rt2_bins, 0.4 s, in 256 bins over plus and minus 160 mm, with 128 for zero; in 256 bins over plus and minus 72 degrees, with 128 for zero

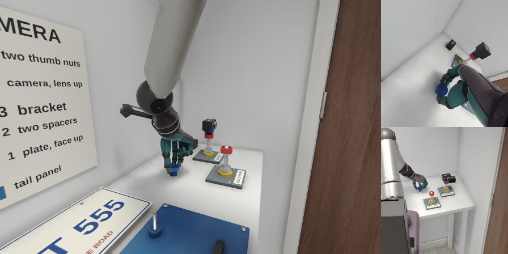R 565 -100 31, 1 0 -100, 25 -97 0, 31, tips 15 23 125, 23 68 126, 7 69 125, -10 40 66, -21 39 59. Base. Camera 241 272 259, 56 -80 -22, -82 -58 1

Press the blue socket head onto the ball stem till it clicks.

0 126 127 144 128 128 128 215 128 129 128 128 125 128 128 127 127 128 128 126 129 128 126 128 128 128
